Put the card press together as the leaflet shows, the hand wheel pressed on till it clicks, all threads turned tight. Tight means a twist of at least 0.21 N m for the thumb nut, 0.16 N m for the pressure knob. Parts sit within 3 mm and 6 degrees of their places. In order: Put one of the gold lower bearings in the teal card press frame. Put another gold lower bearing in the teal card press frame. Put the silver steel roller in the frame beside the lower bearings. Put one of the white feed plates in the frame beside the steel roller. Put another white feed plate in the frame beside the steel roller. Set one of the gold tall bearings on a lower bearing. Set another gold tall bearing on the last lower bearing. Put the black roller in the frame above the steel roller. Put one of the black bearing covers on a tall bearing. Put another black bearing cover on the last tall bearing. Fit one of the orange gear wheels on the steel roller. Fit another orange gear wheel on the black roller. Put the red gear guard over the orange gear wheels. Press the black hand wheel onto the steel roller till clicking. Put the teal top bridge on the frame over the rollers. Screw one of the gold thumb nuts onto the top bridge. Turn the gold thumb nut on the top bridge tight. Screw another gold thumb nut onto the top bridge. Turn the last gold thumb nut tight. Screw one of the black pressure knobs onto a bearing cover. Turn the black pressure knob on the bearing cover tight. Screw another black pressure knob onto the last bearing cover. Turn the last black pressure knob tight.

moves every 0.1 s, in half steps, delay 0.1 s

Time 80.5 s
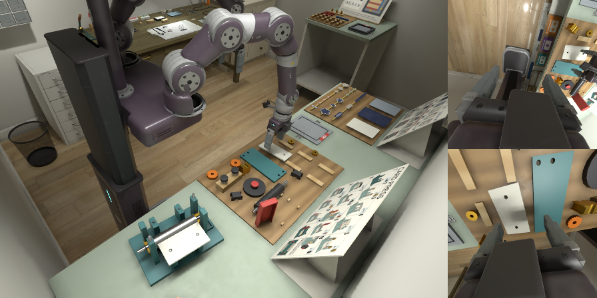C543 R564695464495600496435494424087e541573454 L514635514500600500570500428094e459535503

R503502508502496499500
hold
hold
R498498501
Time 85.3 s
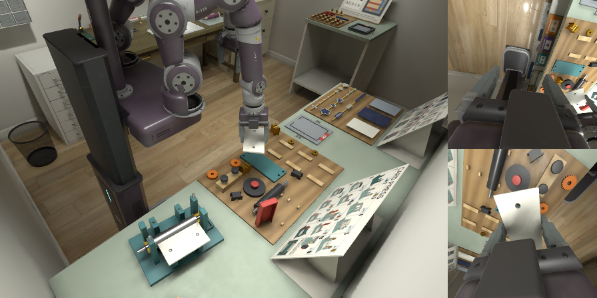C543 R534664431514599499402514517073e502541429 L513634514500600500570500428094e459536504

hold
hold
hold
hold
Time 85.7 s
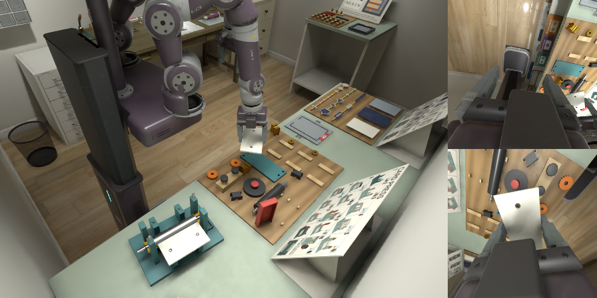C543 R534664431513599497403514518073e502541429 L514634514500600500570500428094e459536503

B499501497
B496506487
B493512472
B490518458
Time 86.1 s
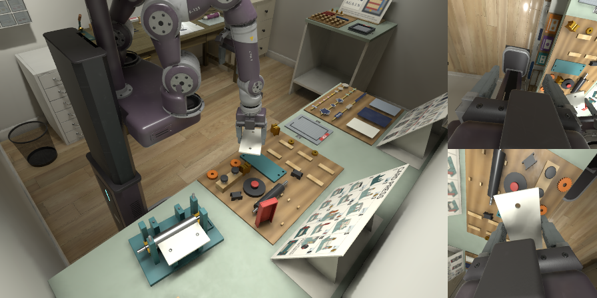C543 R531664427513599497403513522073e498541427 L514635511500600500566500425094e458535503

B487523447
R493496501 B485526439
B483529432
B483530430
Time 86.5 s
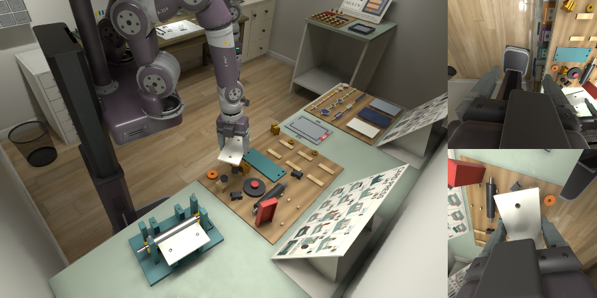C543 R512663414513599494409514540073e480541420 L511634499500600500552500414094e455535501

B483531429
B484529432
B486526440
B487522449
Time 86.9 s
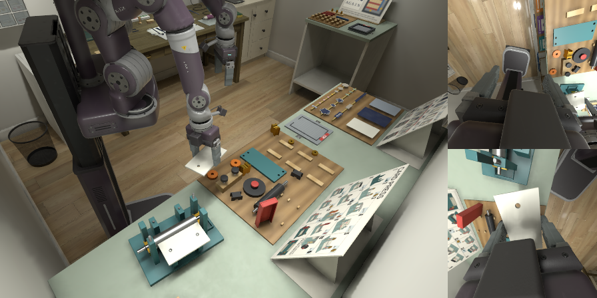C543 R489663403511599492419514557073e459541415 L505634487500600500533500406094e452536500

B490516461
B494511475
B497505488
B500498489
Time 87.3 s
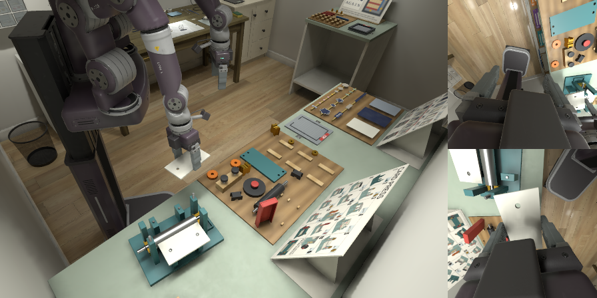C543 R478663400511599491425514564073e450541414 L502634482500600500525500403094e450536500

B502491475
B503486458
B503482447
B503481443
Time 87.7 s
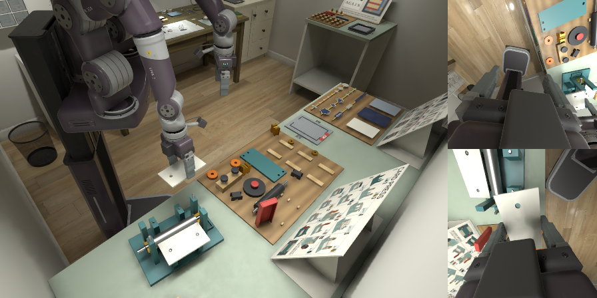C543 R473663386509599490432514572073e446541404 L506635465500600499513499401094e456536489

B503482445
B503485455
B502491472
hold
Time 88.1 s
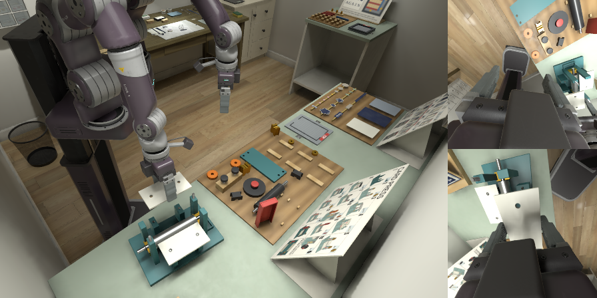C543 R464664370508599489443514581073e440541392 L507634444500600500500500400094e461536475

hold
hold
hold
hold
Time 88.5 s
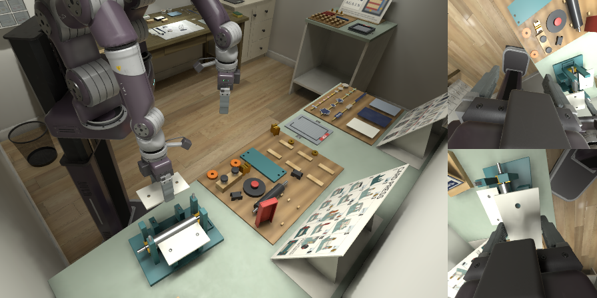C543 R464663371508599488443514581073e440541392 L507634445500600499500499400094e461536475

hold
hold
hold
R498536500500500502500
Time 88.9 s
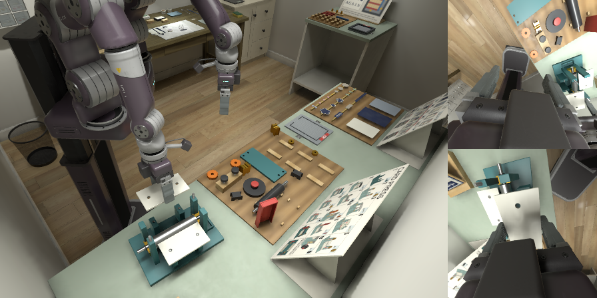C543 R464664371508599489443514581073e440541392 L507634444500600500500500400094e461536475

R499578496502502502500
R499592494
R499586494498500500500e510584491 Le500498500
R498568498e511568492 Le502498500
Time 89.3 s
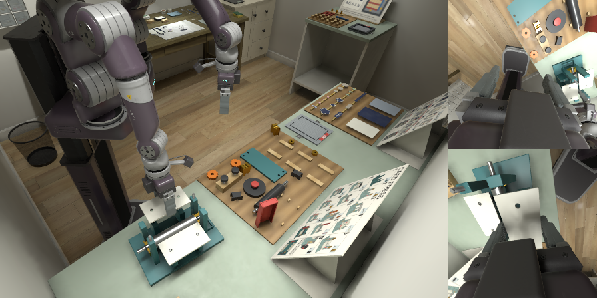C543 R464683369506599490443512582073e445558388 L507635444500600500500500400094e461535475

R498548500498500500500e514546490 Le500498500
R500524502
hold
hold
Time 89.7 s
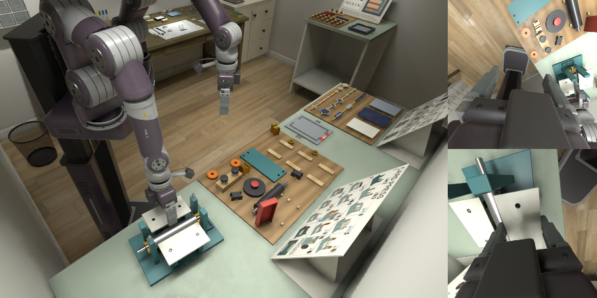C543 R464690369506599490443512582073e446565387 L507634444500600500500500400094e461535475

R498498502
hold
R495498503
R493498507502500500500
R495500505
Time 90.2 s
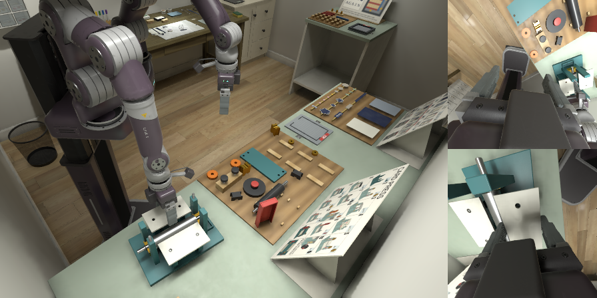C543 R464690370506599490443511582073e446565386 L507634444500600500500500400094e461535475

R497502504
R498502502
R498502502
hold
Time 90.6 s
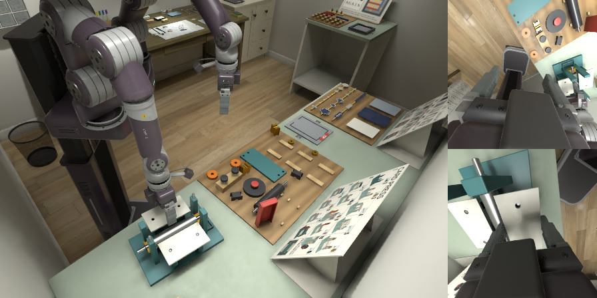C543 R463691370505599491443511582073e447566386 L507634444500600500500500400094e461535475

hold
hold
hold
R500500502 L498500502
R500502502 L498502502
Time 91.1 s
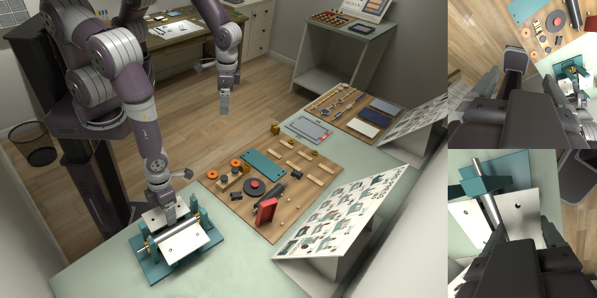C543 R463691370505599491443511582073e447566386 L507635444500600500500500400094e461535475

R498504502e503504496 L498504502e498508502
R498504502 L497504504e498508500
R498504502 L497504504e500506502
R498502502 L497504504e502506500
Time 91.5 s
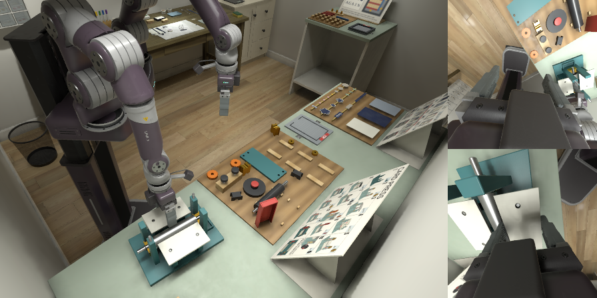C543 R463693370505599491443511582073e447567386 L507636444500600500500500400094e461537475

R498502502 L498504502e502506500
Le500502500
hold
R500500502502500500500
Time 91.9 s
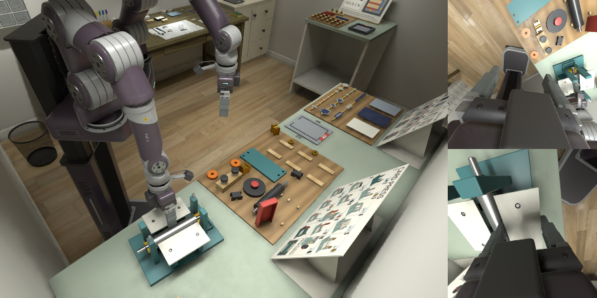C543 R463693370506599491443511582073e447568386 L507637444500600500500500400094e461538475

hold
hold
R498498502
hold
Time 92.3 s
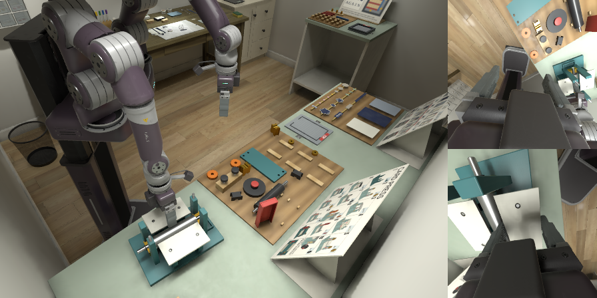C543 R463693370505599492443510582073e447567385 L507637444500600500500500400094e461538475

hold
R500498502500500500510
R500498502500500500505
hold
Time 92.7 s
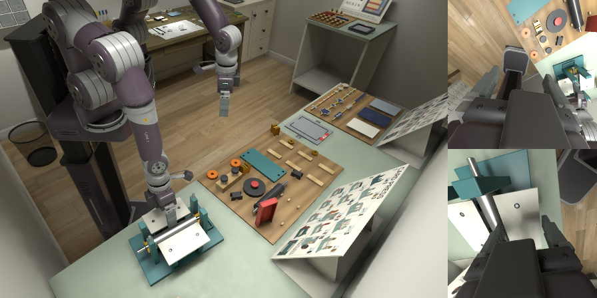C543 R463692370506599491443510582078e447567385 L507636444500600500500500400094e461538475

hold
R500494500500502500500
R502462502502512500500
R503430505504526501465
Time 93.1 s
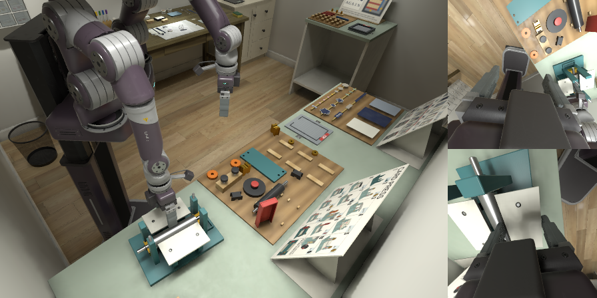C543 R464687370505600492449509585064e448564385 L507637444500600500500500400094e461538475

R510422504506540501500
R515430505508552501500e534430479 Le500502500
R519436505510560502500e538434478 Le500504500
R520438503512558502500e532438481 Le500504500
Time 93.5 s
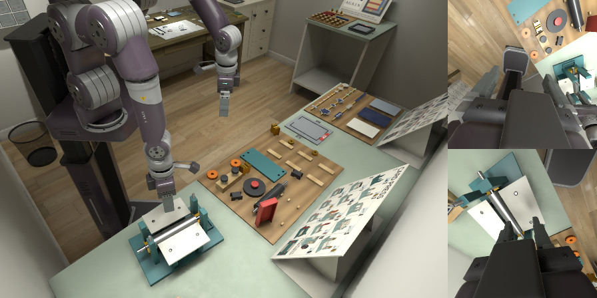C543 R468673370502600495481505598043e454547382 L507637444500600500500500400094e461538475

R515446505510550502500
R511456506508540501500
R505472505504524501500
hold
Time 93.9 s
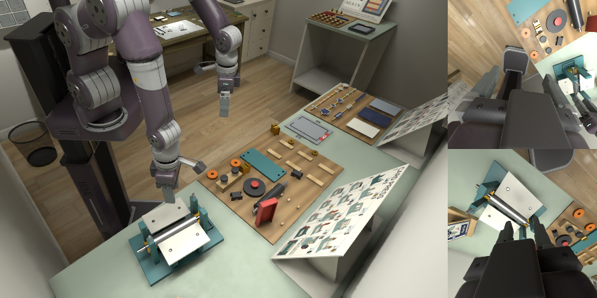C543 R470664370500600500510500599043e454539382 L507637444500600500500500400094e461538475

hold
hold
hold
L497498504
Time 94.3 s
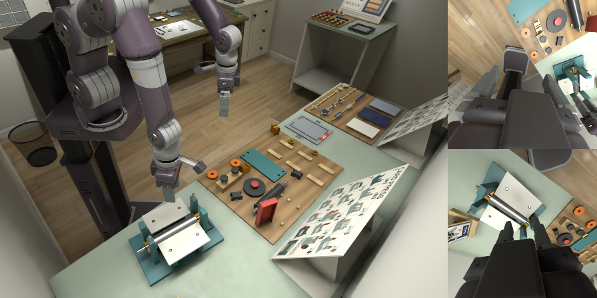C543 R471664369500600500511500599043e454539382 L507637444500600500500500400094e461538475

B500501504
B499503515
B498505531
B497508546
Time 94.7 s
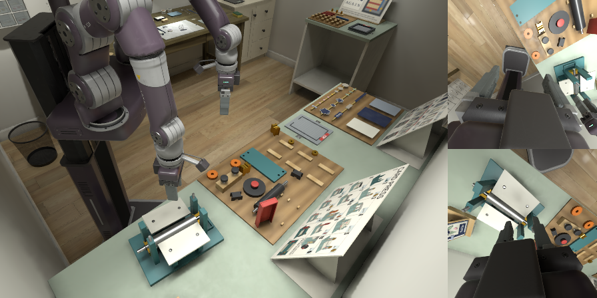C543 R476664376500600500504500600043e457539386 L507637453500600500507500400094e459538479

B496510557
R497498503500500500500 B495512564
B495512566
B495512565
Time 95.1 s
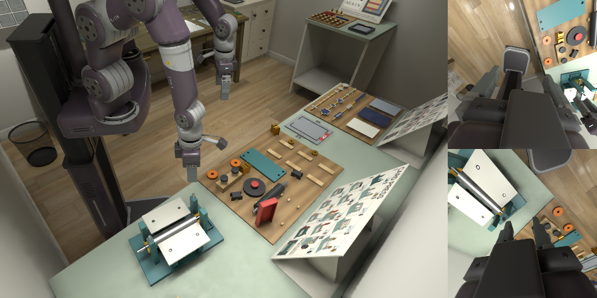C543 R488664397500600500484500599043e467539402 L503637479500600500526500403094e452538494

R498498499 B495511560
B497508548
B498506535
B499503519
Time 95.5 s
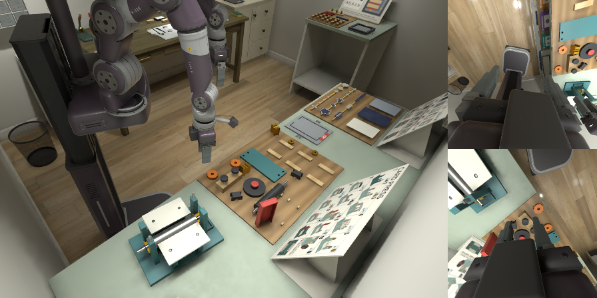C543 R493664412500600500471500596043e473539416 L498637495500600500539499408094e444538505

B500499509
B502491516
B505481531
B508472545
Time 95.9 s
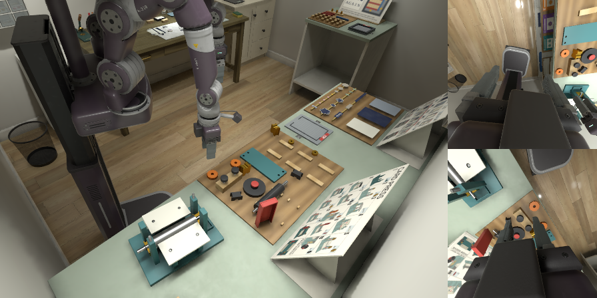C543 R498663414501600500466500594043e478539417 L498636498501600499544499410094e444538504

B510466557
B511462565
B512461566
B511463562
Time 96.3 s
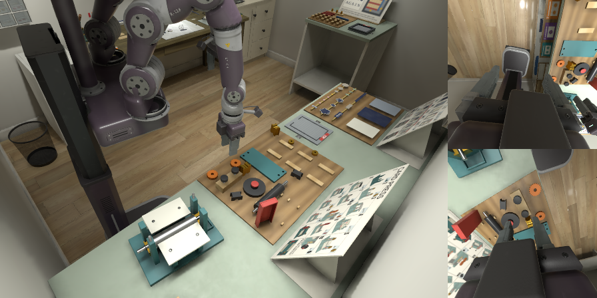C543 R518664420500600500449500586043e497539421 L502637502500600500560500420094e447538499

B510467555
R493496504 B508474545
B505483530
B502492513
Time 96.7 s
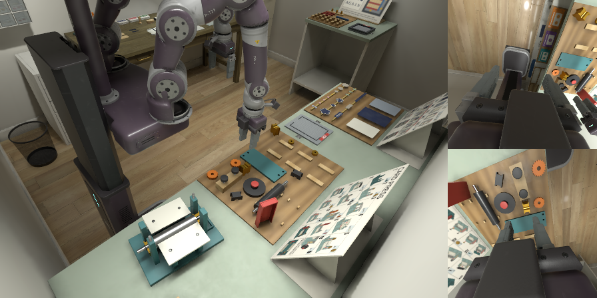C543 R531664428500600500438500578043e510539426 L505637507500600500570500429094e449538497

hold
hold
hold
hold
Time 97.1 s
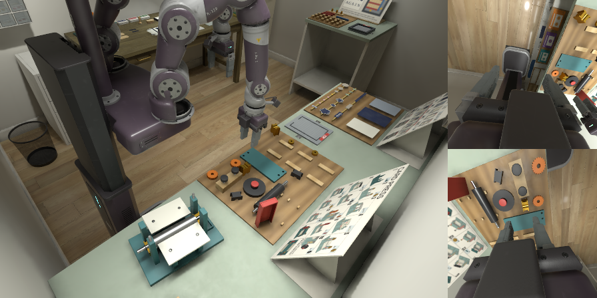C543 R530663429500600500437500578043e510539426 L503636508501600500571499429094e449538496

hold
hold
hold
hold
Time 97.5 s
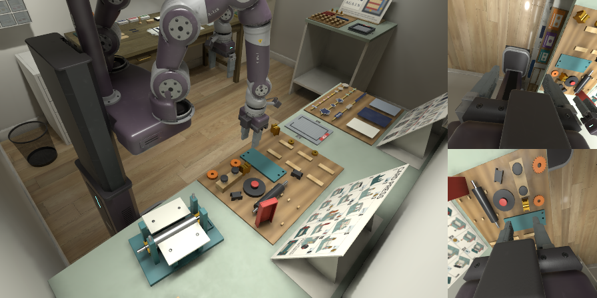C543 R531664428500600500437500578043e511539425 L504637507500600500571500429094e449538496

R496534505
R498572511
R498586514500502500500
R498584514e537578518 Le500498500
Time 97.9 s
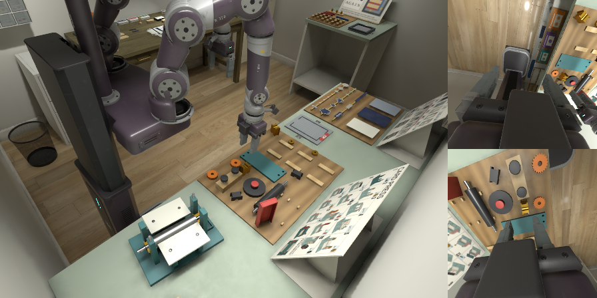C543 R531677430500600500438500578043e520550428 L504637507500600500571500429094e449538496

R495572511e514570512 Le500496500
R493554507e500556507 Le501496502
R494528505
R497506502
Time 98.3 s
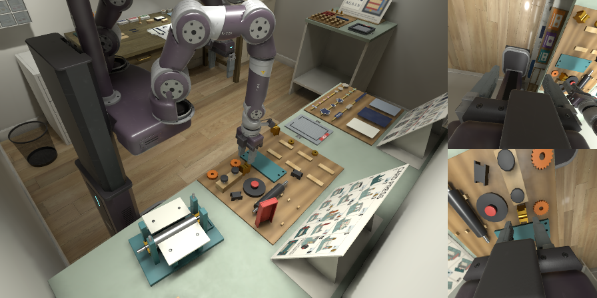C543 R530689432500600500438500578043e522562431 L504636507501600500571500429094e450537496

hold
hold
R499526498e499528498 Le500498500
R499552498e499554498 Le501498502
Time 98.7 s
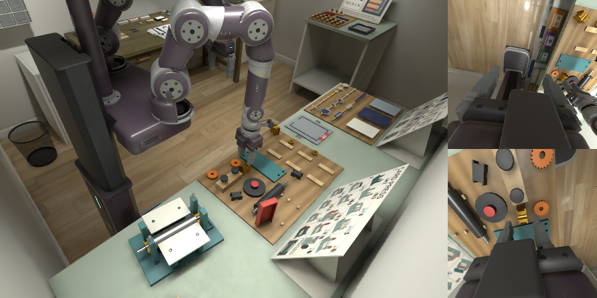C543 R531692432500600500438500578043e521565430 L504637507500600500571500429094e450537496

R497550500e499552498 Le502500503
R497536500
R498528501
R497520500
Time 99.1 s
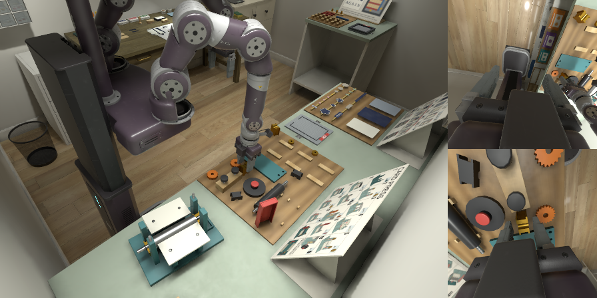C543 R531702432500600500438500578043e522574430 L504637507500600500571500429094e450537496

R497510500
hold
hold
hold
R497498500500498500460
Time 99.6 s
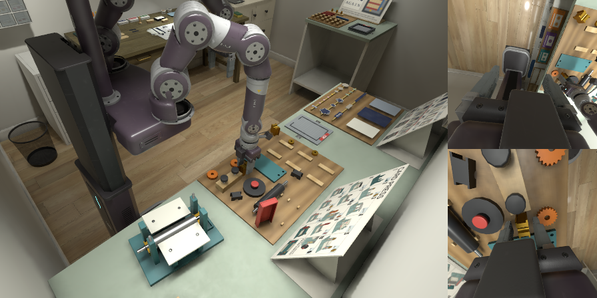C543 R530703432500600500438500578043e521576430 L504637507500600500571500429094e450537496

R497498500500498500460
R498498501500500500465
hold
hold
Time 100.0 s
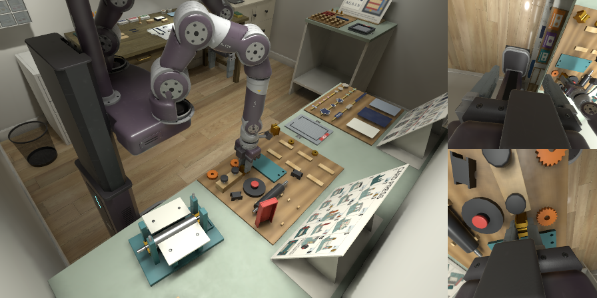C543 R530703432500600500438500578023e522576430 L504637507500600500571500429094e450537496

hold
R497456500
R496414498502498499500e489418495 Le500502500
R486400488500492500500e489404488 Le500504500
R475408471500482500500e483410476 Le500504500
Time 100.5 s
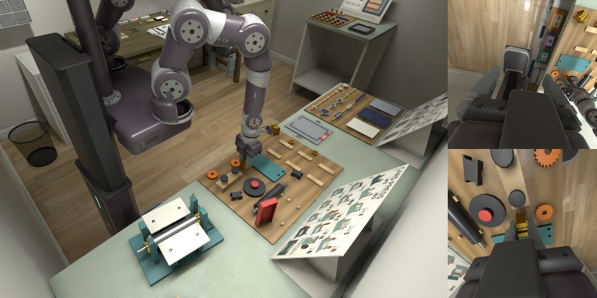C543 R530689431501600500435500576023e519561429 L504637507500600500571500429094e450537496

R463426448500466500500e464430457
R451446429501452502500e444452442 Le500500500
R444456419501446502500e433464437
R441462417500444500500e431470441 Le500502500
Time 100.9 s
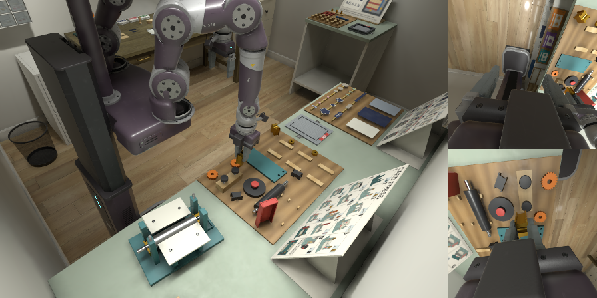C543 R523676419501600501417500556023e506549417 L504637507500600500571500429094e450538496

R438464417500442500500e437470447
R441466417497444500500e452472451
R441466417497444500500e461470452 Le503498500
R439466416498442501500e463470452 Le500502500
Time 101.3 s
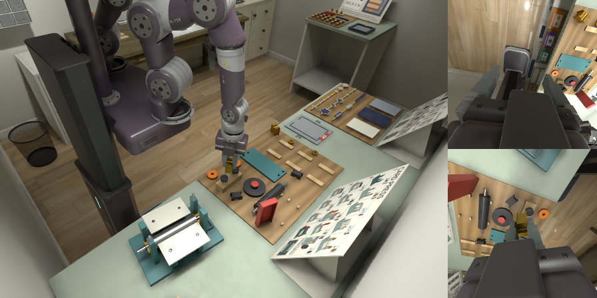C543 R509667399502600502401502510023e491542406 L504637507500600500571500429094e450537496

R439466416497442502500e465470454 Le497504500
R439466416496442501500e469472456 Le497504500
R439466418498442501500e469474456 Le497504500
R441472422498446501500
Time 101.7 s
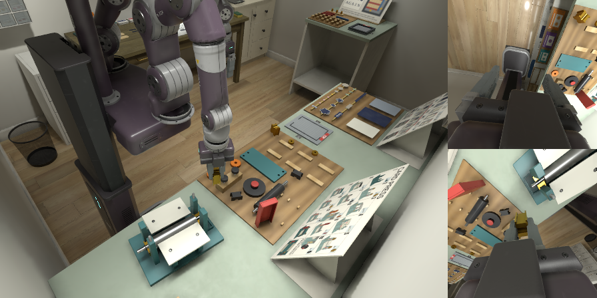C543 R497660380502600502406503466023e483536397 L504636507500600500571500429094e449538496

R451500435498454501500
R465528451497466502500
R481544474497482502500
R493546493
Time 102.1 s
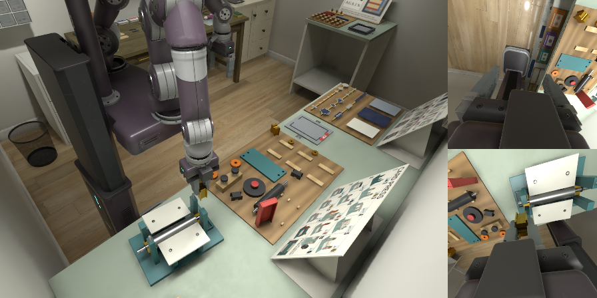C543 R490663370501600502417502444023e481540388 L504636507500600500571500429094e449538496

R498526501
R498506504
hold
hold
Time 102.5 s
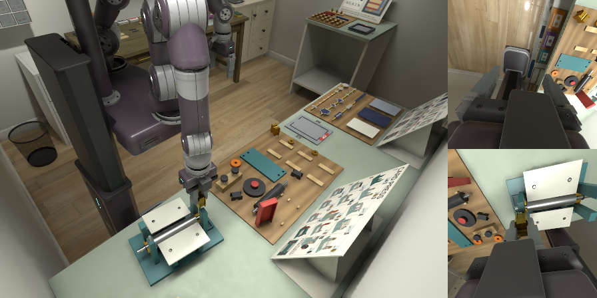C543 R490669370501600501418501443023e482543385 L504636507500600500571500429094e449538496

hold
R499498498
R498502497498500501500
R496504498
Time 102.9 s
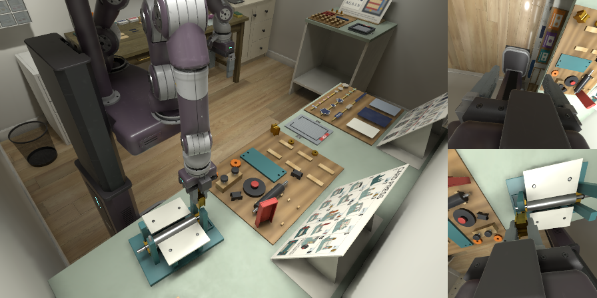C543 R489669369501600501418501443023e482544384 L504636507500600500571500429094e449538496

R497506500
R497508502
R497506502
R498502501
